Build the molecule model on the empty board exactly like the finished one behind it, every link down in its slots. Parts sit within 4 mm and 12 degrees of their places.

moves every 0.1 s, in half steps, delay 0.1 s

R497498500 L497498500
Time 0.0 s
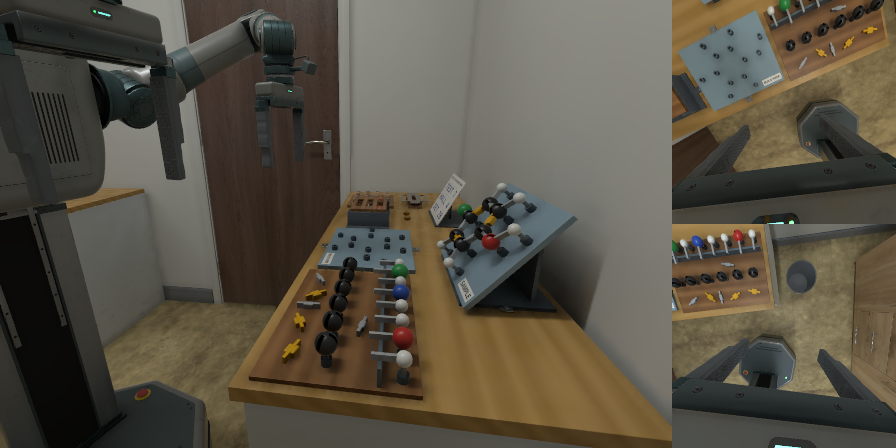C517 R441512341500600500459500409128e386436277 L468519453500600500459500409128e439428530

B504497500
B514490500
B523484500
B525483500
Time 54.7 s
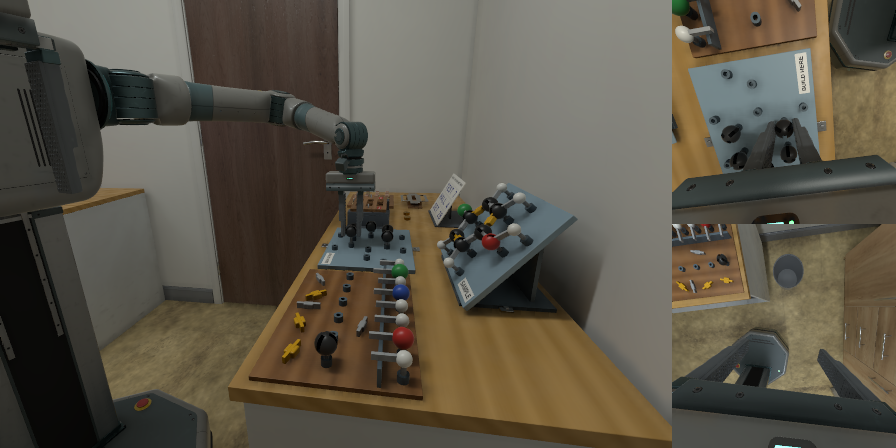C517 R425512319500600500459500409128e371437253 L508571470500600499401500517031e452483532

L497510500
L499506498
hold
hold
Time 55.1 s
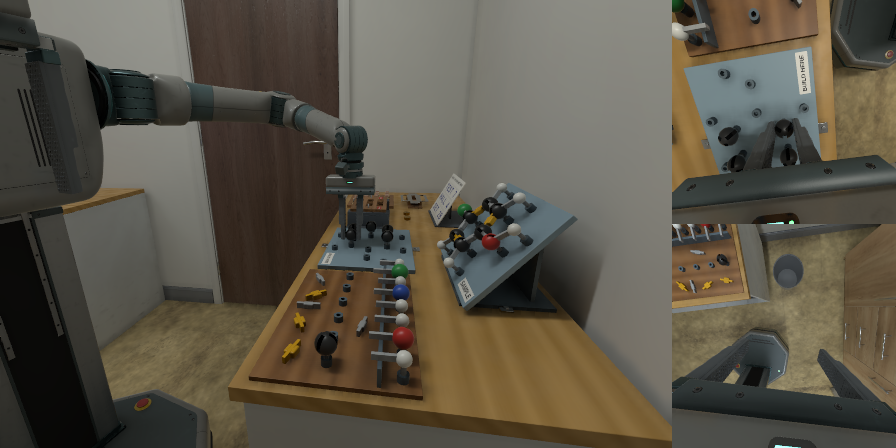C517 R425512319500600500459500409128e371437253 L508574470500600499401500517031e452483531

hold
L497498500500500500510
L497496500500500500508
hold
hold
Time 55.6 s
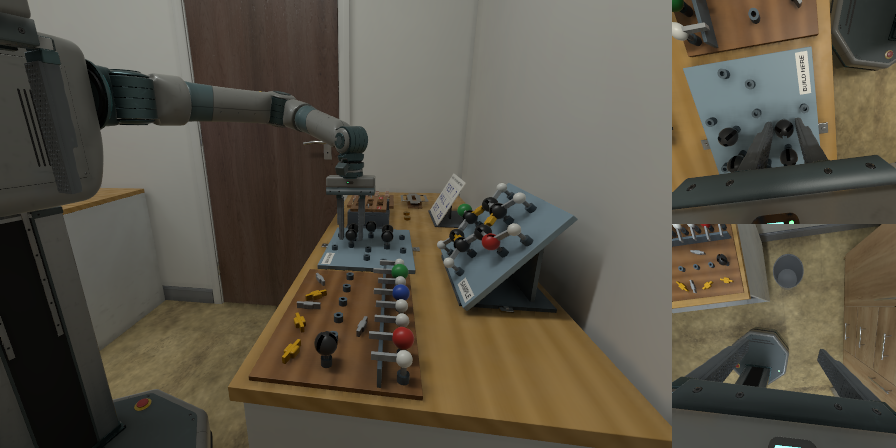C517 R425512319500600500459500409128e371437253 L508574470500600499401500517041e452483531

L497494500
L499482498
L498466497
L496452495
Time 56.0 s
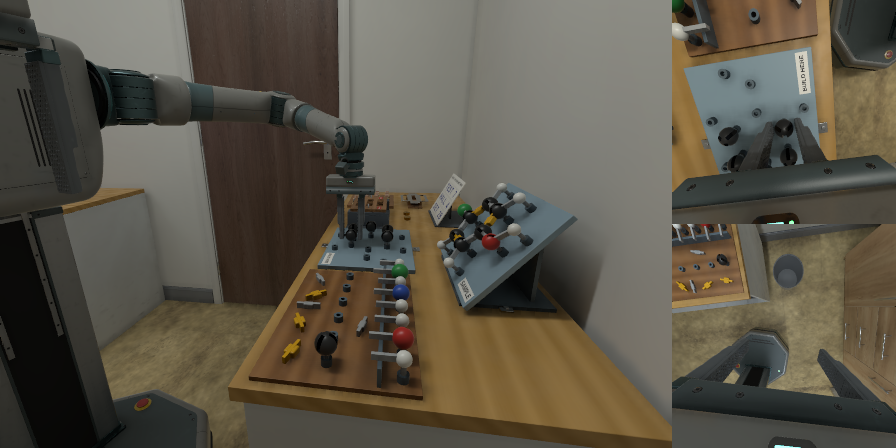C517 R425512319500600500459500409128e371437253 L508573470500600499401500517039e452483531

L496448488500502500500
L492460466500504500500
L492476439500508500500
L488490410500512500500
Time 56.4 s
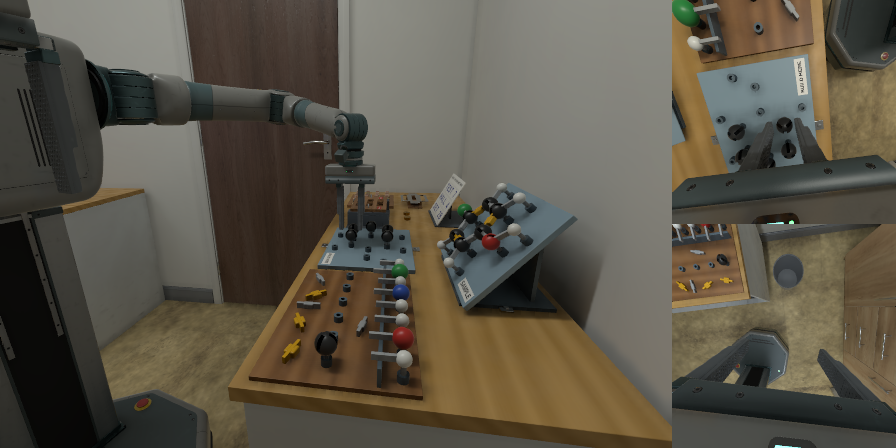C517 R425512319500600500459500409128e371437253 L508565468500600498402500518039e452482531

L487496388500514500500e562496436
L484498378500516500500
L483496373500516500503
L481498374500516500500
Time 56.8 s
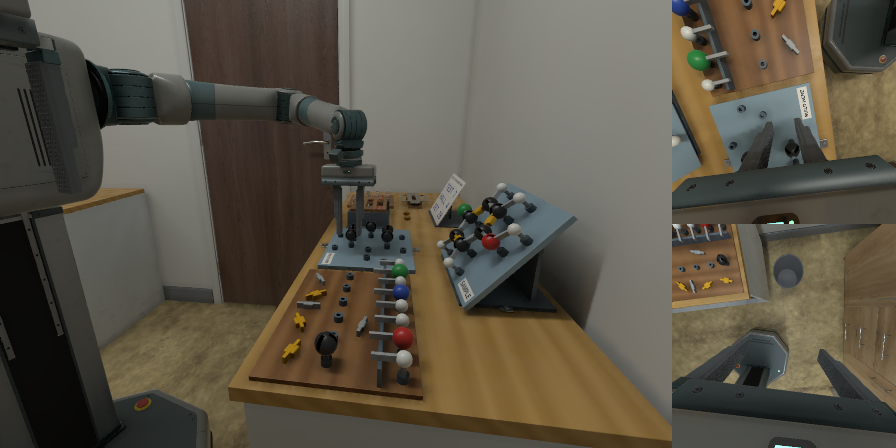C517 R425512319500600500459500409128e371437253 L506564451500600499403500525039e461481522

L483498373500516500500
L483498373500516500500e563500401
L483498373500516500500e560498396
L483496373500514500500e554498395
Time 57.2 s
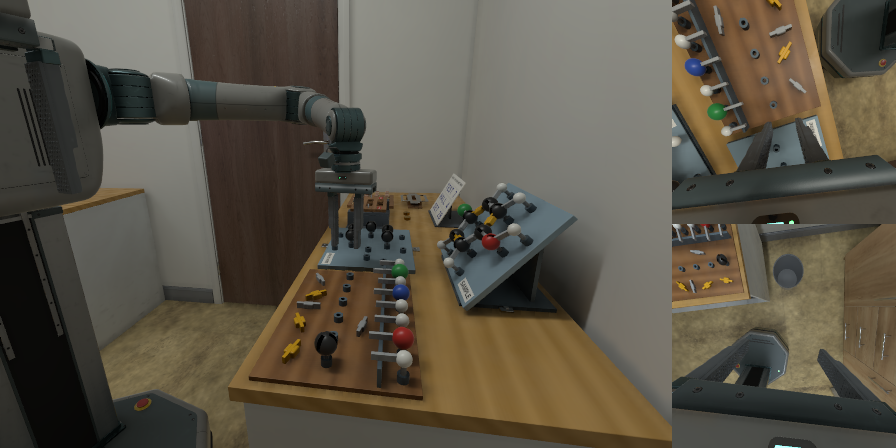C517 R425512319500600500459500409128e371437253 L503565429499600499406500534042e472482507

L484496375500514500500e549502394
L484498375499516498500e543506391
Re503500500 L483498376499516498500e540504386
L484498375499516498500e535504379
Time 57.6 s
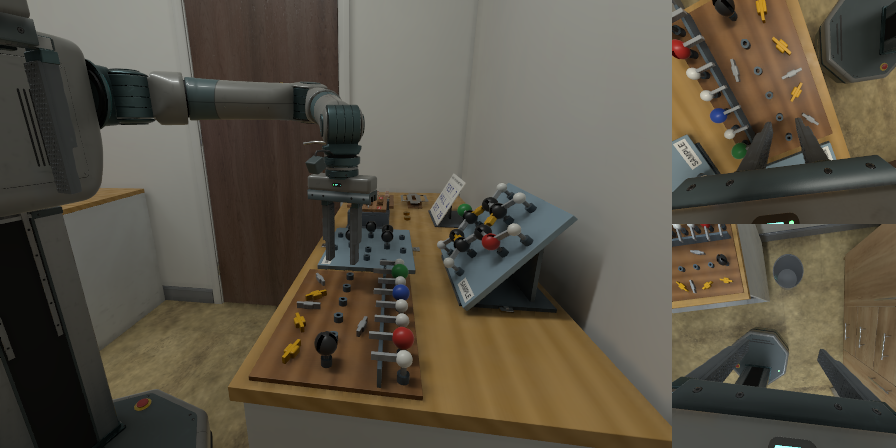C517 R425512319500600500459500409128e371437253 L501564407499600500410499543042e481481489

L484498375500516500500e529502379
L484496375500516500500
L483496376500516500500
L483498376499516498500
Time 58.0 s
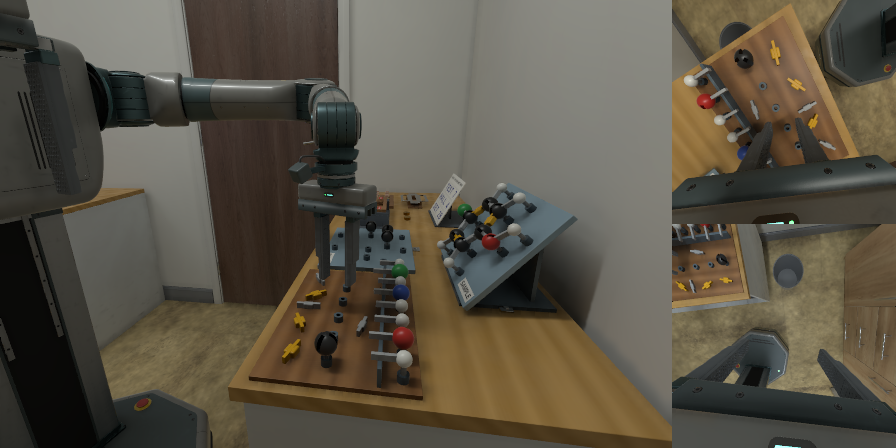C517 R425512319500600500459500409128e371437254 L498564385499600500414499551042e486482468

L484500378499516498500
L484500385499514498500
L486500398499514498500e494506398
L488510424499512498500e493506420
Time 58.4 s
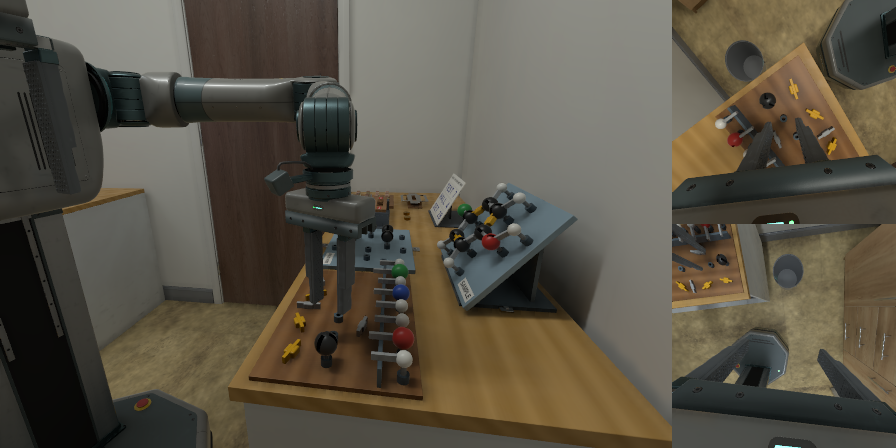C517 R425512319500600500459500409128e371437254 L496565364499600500419499559042e487483448

L493524450
L495542476
L498546491
L500540500
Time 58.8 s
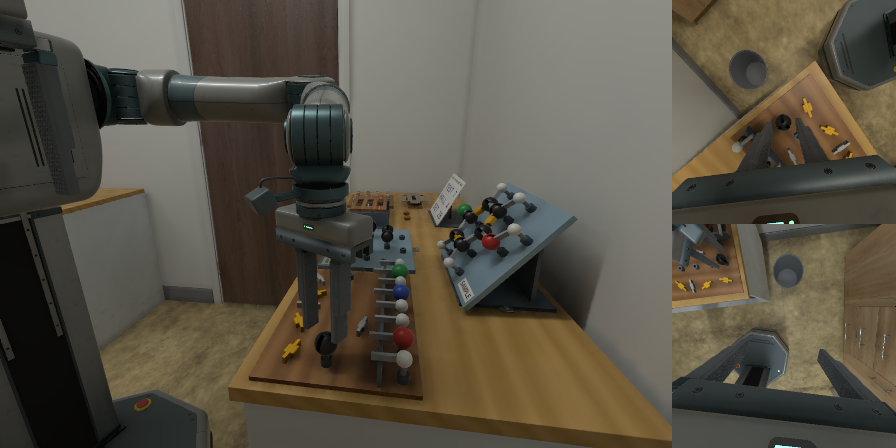C517 R424512319500600500459500409128e371437253 L494568353500600500422499563042e486485437

L498530501
L498516501
hold
hold
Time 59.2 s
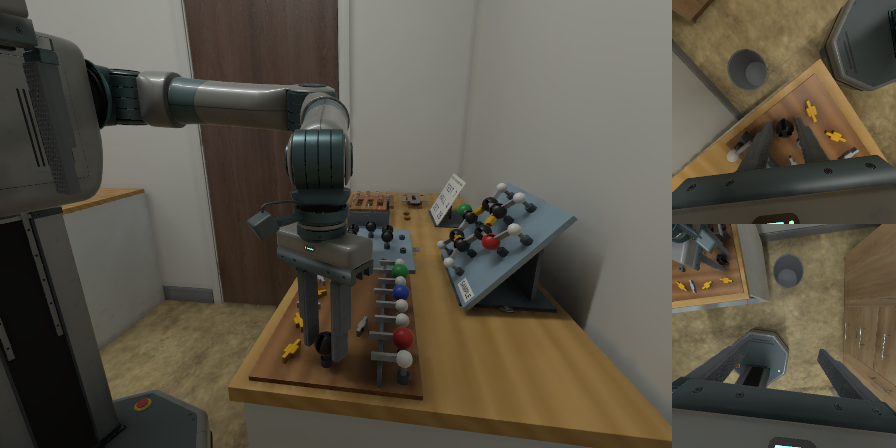C517 R425512319500600500459500409128e371436253 L494574353500600500422500563042e486489436

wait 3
L500498503
L499498506
hold
hold
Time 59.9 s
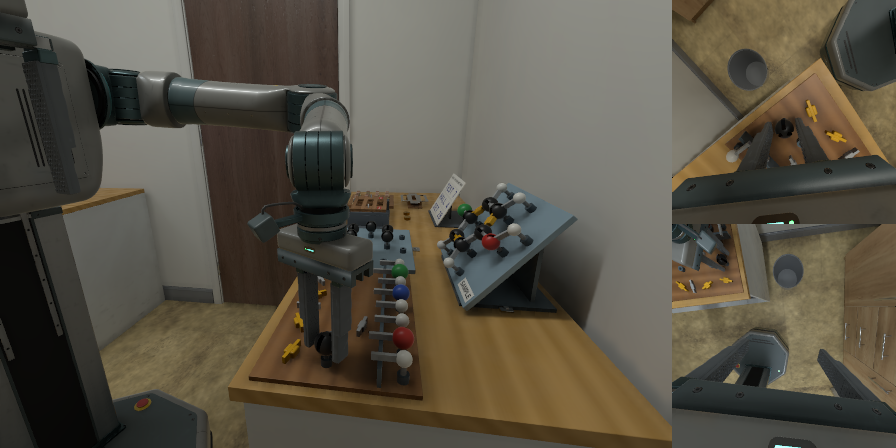C517 R425512319500600500459500409128e371436253 L494575353500600500422500563042e486489436

hold
hold
L498498501500502500496
hold
L498498501500500500496
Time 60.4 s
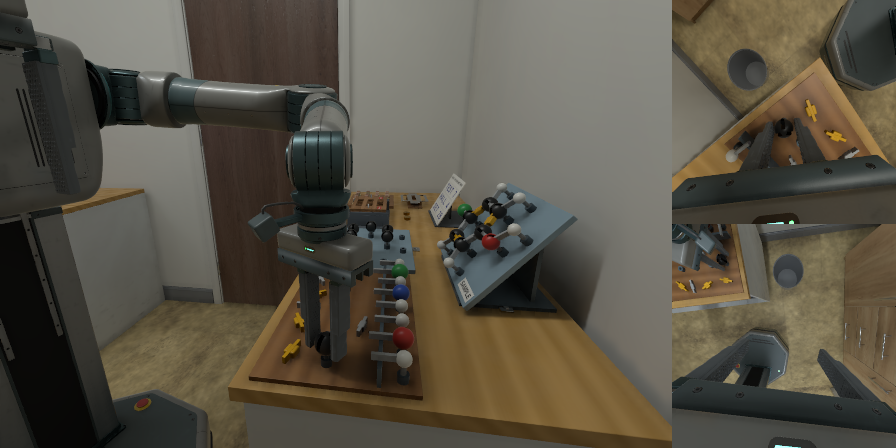C517 R425512319500600500459500409128e371436253 L494575353500600500423500564038e486489436

hold
L498498501500500500496
hold
L498498501500500500496
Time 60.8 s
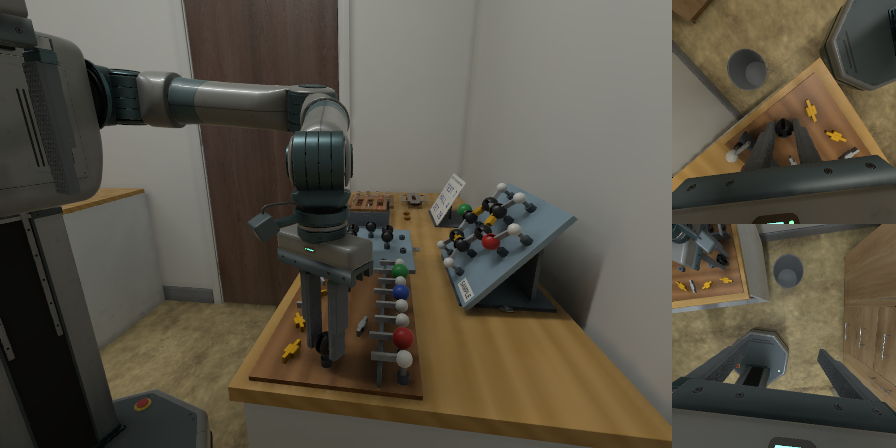C517 R425512319500600500459500409128e371436253 L494575353500600500423500564032e486489436

hold
L498490501
L498474501
L500450503
L500428503
L502422516500498500500
